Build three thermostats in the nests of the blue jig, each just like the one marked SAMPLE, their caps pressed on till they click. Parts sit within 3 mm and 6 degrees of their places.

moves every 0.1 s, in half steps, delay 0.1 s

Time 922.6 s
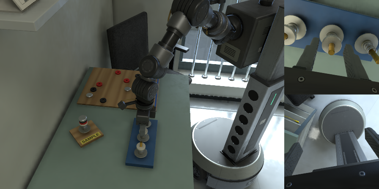C540 R601638598500600500585500552110e655552631 L500686424500600500513500599044e538573458

L506458538
L506472568
L507484593
L509492610
L510498614
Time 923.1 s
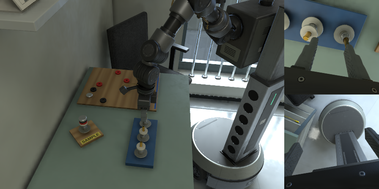C540 R601638598500600500585500552110e655552631 L502681444500600500513500599047e540563465

L511502615
L511504615
L511506615
L509508616
L508508614
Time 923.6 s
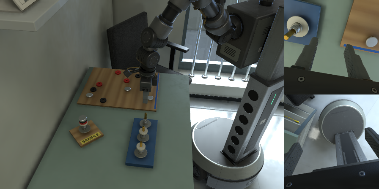C540 R601638598500600500585500552110e655552631 L504682472500600500513500599047e538558474

L509510616
L510512614e468500546
L511514615
L511516615
L511516615
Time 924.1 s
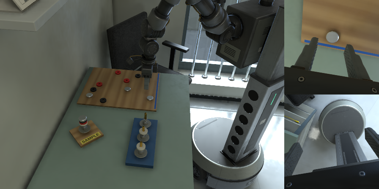C540 R601638598500600500585500552110e655552631 L506686500500600500513500599047e530558486

L510518614e455522545
L508520614e451532540
L508522614
L508524614
L510528612
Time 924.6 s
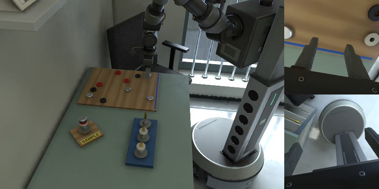C540 R601638598500600500585500552110e655552631 L508690525500600500513501599047e518565499

L509534605
L508536589e458546565
L506534562e467544542
L502526533e479532523
L500514513e490516512
